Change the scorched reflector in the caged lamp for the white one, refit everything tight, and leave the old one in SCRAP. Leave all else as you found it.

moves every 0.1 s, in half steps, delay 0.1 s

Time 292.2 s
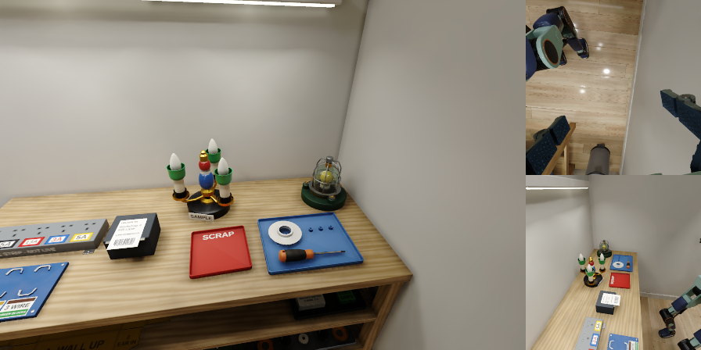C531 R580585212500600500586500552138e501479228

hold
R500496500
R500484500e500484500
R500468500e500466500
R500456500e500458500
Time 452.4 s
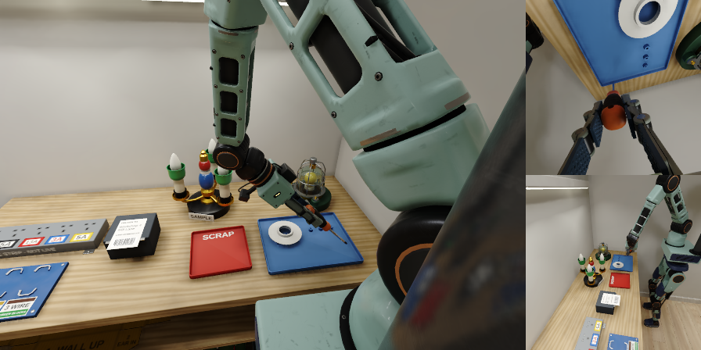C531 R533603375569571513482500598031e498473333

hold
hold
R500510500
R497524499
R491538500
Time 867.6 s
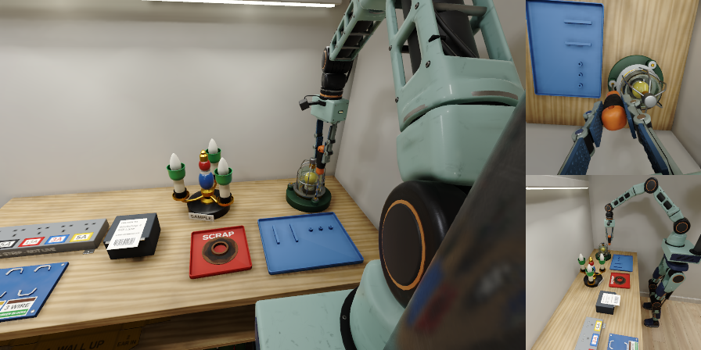C531 R549587433500600500468500595031e546477355

R500510500500620500500
R500510500502620499500
R501510502500620500500
R501510502500620500500
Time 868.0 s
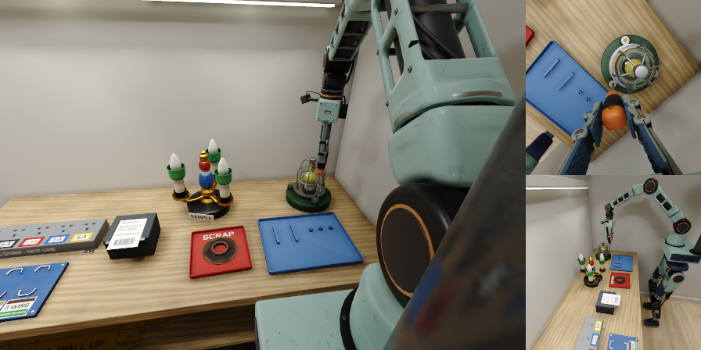C531 R549587433500600500543500590031e541477355

R500510500502620499500e461506502
R500510500502620499500e460506503
R500510500502622499500e462508504
R500510500502620499500e464510503
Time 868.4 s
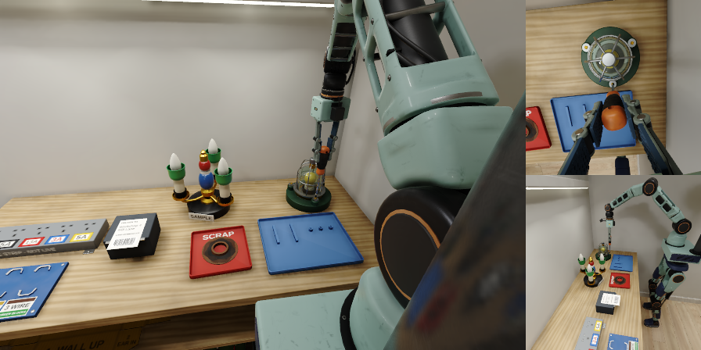C531 R549587433500600500599500513031e533479356

R500510500502622499500e463510501
R500510500502622499500e464512503
R499510498502620499500e464514503
R499510498502620499500e463514501
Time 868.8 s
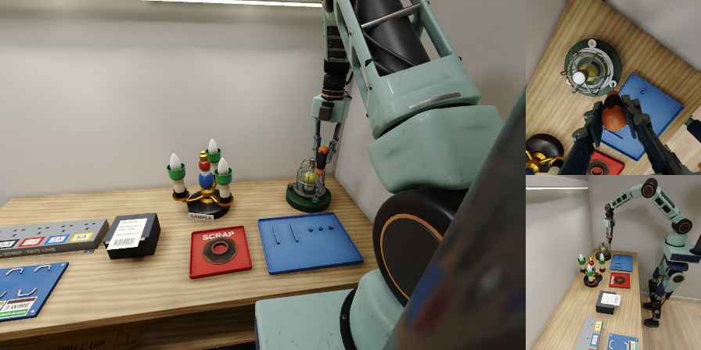C531 R550587433500600499579500439031e528481357

R499510498502622499500e462516504
R498510501500620500500
R498510501499622498500
R496510500499622498500
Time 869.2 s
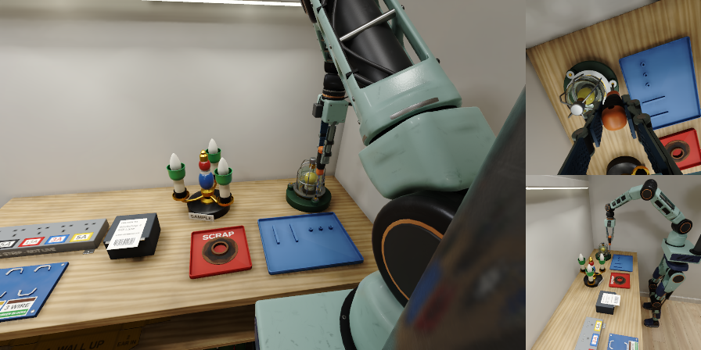C531 R550587433499600500491500400031e519485357

R497510499501620497500
R498510501499620498500
R498510501500612500500
R498510501499572498500
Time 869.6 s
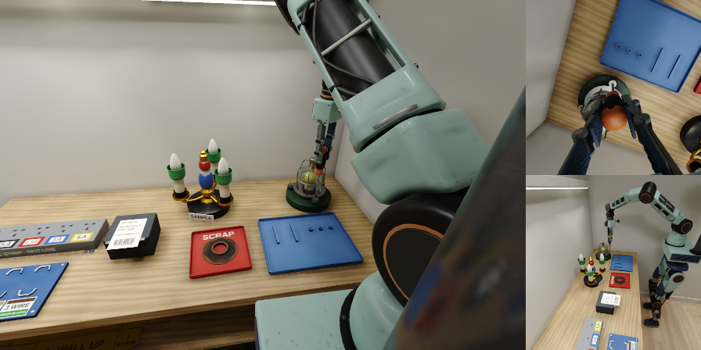C531 R549587433500600500424500436031e515487358

R498510501499526498500e484516503
hold
hold
R500500500
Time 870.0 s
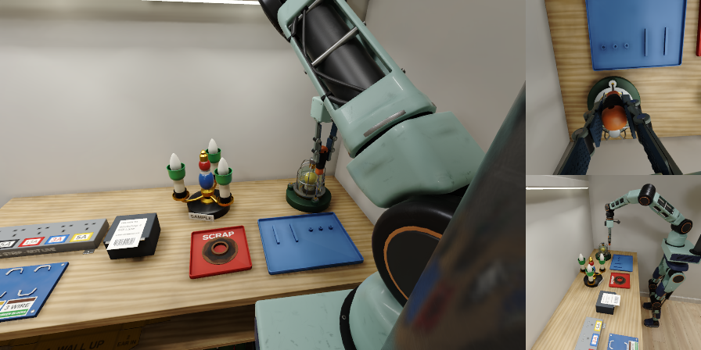C531 R549587433500600500407500462031e512490358

R500492500500494500500
R500490500499452498500
R502492499499406498500
R502496499500386500500
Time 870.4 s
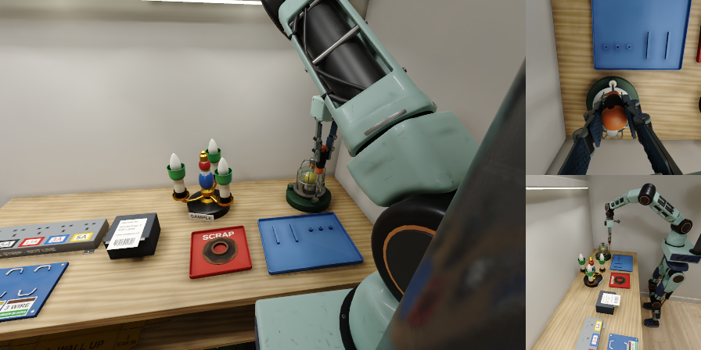C531 R549586433501600500420500441031e514487357

R503498501501382502500
R501498502500382500500
R501500502500384500500e525486497
R501500502500384500500
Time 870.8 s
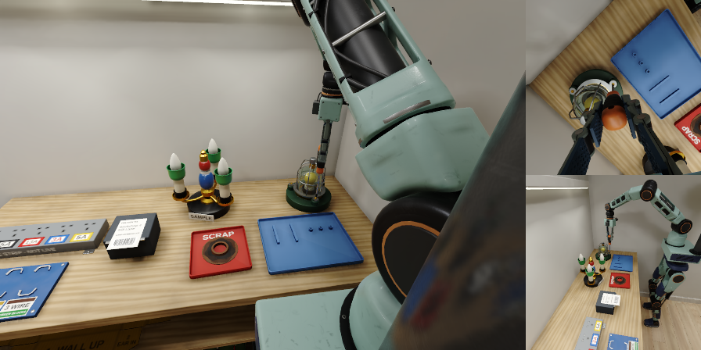C531 R549586433501600500496500400031e521483356

R503500501500384500500
R503498501500382500500
R501498502500382500500
R499498503500382500500
